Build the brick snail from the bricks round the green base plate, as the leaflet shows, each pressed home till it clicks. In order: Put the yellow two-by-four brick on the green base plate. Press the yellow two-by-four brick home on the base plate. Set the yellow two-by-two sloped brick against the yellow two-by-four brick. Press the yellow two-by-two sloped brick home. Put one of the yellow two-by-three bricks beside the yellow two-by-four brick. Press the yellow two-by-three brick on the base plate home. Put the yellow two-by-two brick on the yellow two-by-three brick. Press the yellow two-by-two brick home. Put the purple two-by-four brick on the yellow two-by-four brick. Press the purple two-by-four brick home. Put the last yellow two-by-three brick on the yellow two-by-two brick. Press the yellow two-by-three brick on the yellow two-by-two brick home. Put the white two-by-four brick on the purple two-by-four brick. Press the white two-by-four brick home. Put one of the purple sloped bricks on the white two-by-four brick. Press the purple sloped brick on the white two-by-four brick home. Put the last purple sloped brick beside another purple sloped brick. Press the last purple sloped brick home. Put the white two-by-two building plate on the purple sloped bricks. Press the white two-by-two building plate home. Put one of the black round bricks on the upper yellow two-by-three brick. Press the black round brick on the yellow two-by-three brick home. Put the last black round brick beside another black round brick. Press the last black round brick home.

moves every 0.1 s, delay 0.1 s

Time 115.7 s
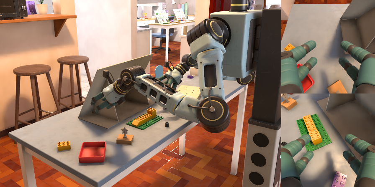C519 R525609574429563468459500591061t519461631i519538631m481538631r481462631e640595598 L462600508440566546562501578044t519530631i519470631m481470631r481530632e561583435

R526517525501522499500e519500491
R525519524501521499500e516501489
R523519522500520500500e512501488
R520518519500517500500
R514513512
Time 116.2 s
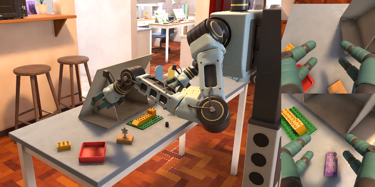C519 R534615585423563490487500599061t519461631i519538631m481538631r481462631e655594592 L462600508440566546562501578044t519530631i519470631m481470631r481530632e561583435

R509509505501506500500
hold
hold
R502502499
hold
hold
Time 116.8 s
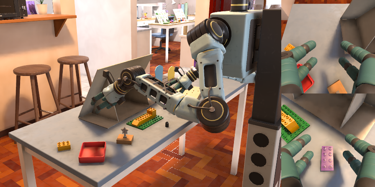C519 R536617588422563496495500600061t519461631i519538631m481538631r481462631e659594588 L462600508440566546562501578044t519530631i519470631m481470631r481530632e560583435

hold
R502503498
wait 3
R503517498t500506500i500494500m500494500r500506500
R504530497t500512500i500488500m500488500r500512500
R504535497500500499500t500512500i500488500m500488500r500512500
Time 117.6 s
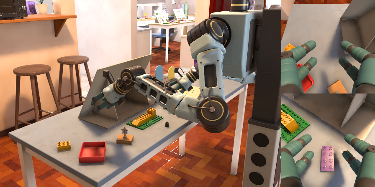C519 R536620588422563496495500600055t519464631i519536631m481536631r481464631e659594588 L462600508440566546562501578044t519530631i519470631m481470631r481530632e561583435

R504529498t500512500i500488500m500488500r500512500
R503518499t500504499i500494499m500494499r500506499
R502511499t500514496i500479494m500479494r500521494
Rt500505499i500494499m500493499r500507499
Rt500512496i500483494m500481493r500519493
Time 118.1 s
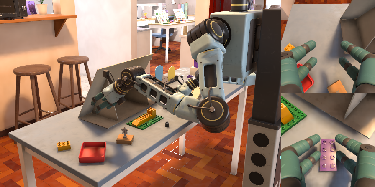C519 R536629587423563496495500600018t519482629i519516629m481521630r481478630e660594586 L462600508440566546562501578044t519530631i519470631m481470631r481530632e560583435

Rt500496502i500507503m500500501r500501501
hold
Rm500499501
hold
hold
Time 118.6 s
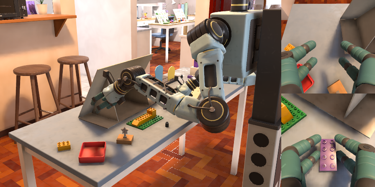C519 R536629587423564496495500600024t519480631i519520631m481523632r481477632e660594586 L462600508440566546562501578044t519530631i519470631m481470631r481530632e560583435

R503496498m500497499r500503500
R503489498
R503479499r500504499
R500473497500499501500m500497499
R490472485500493500500
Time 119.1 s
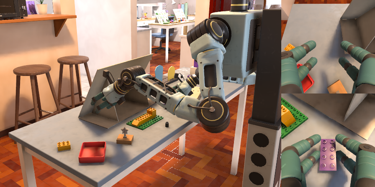C519 R536624587423564496495500600025t519479631i519521631m481522632r481477632e660594586 L462600508440566546562501578044t519530631i519470631m481470631r481530632e560583435

R479475472500486500500m500496499r500504499
R472477462500481500500
R469479458500479500500
R470480457500478500500m500495499r500505499
R470482456500478500500r500505498e433498520
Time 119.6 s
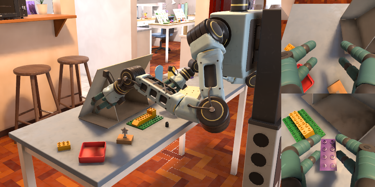C519 R526613575425563480474500597026t519479631i519521631m481523632r481478632e648597590 L462600508440566546562501578044t519530631i519470631m481470631r481530632e560583435

R471486457500477500500m500495498e434495517
R472490458500477500500m500494498e435492513
R473495460500477499500
R474500461500478500500
R475507463500478500500
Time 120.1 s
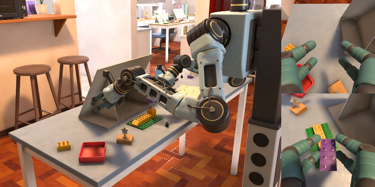C519 R514608557436564458445500584026t519479631i519521631m481522631r481478631e627596594 L462600508440566546562501578044t519530631i519470631m481470631r481530632e561583435

R476513465500478500500r500506499
R478518470500480500500m500494499
R482519475500483500500
R490515484500489500500
Rm500493498r500507498
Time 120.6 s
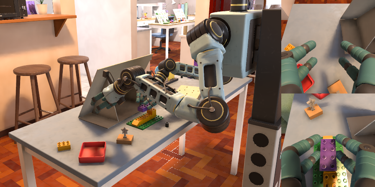C519 R504614544450564442424500565026t519479631i519521631m481522631r481478631e610592592 L462600508440566546562501578044t519530631i519470631m481470631r481530632e561583435

hold
hold
R502501500
hold
R501504500m500493498r500508498
R500508500
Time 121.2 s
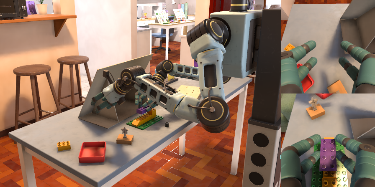C519 R503615542452564440422500563026t519479631i519521631m481522631r481478631e608591591 L462600508440566546562501578044t519530631i519470631m481470631r481530632e561583435

R500513501
R501516501501499500500m500492498
R502514500
R503511500
R503507500
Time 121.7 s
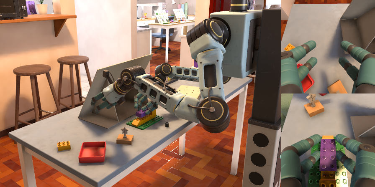C519 R502620543452564440422500562026t519479631i519521631m481522631r481478631e607591591 L462600508440566546562501578044t519530631i519470631m481470631r481530632e561583435

Rr500509498
hold
Rr500509497
hold
Rm500491498
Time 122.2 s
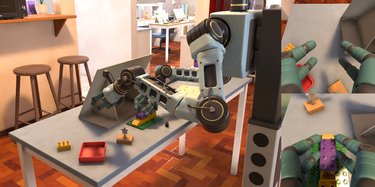C519 R502621543453564440421500562026t519479631i519521631m481522631r481478631e608592590 L462600508440566546562501578044t519530631i519470631m481470631r481530632e561583435

R502501500500500500500
hold
R503500499500501500500
R504500499499501501500
R504501499499502501500m500490497r500509498
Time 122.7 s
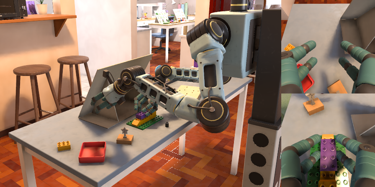C519 R502621543452564440422500562026t519479631i519521631m481522631r481479631e608592590 L462600508440566546562501578044t519530631i519470631m481470631r481530632e561583435

R504502500
R503504500
R503505500m500490497
R503505500
Rm500490497
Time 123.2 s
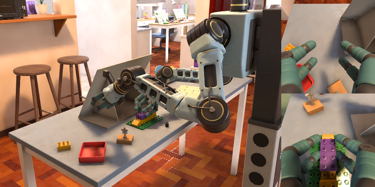C519 R503622542451563440423500563026t519479631i519521631m481522631r481478631e609592590 L462600508440566546562501578044t519530631i519470631m481470631r481530632e561583435

Rr500510497
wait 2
Rt500491500i500509500m500499498r500500498
Rm500501498r500498499
Rm500502499r500497499
Rt500497500m500503499r500497499
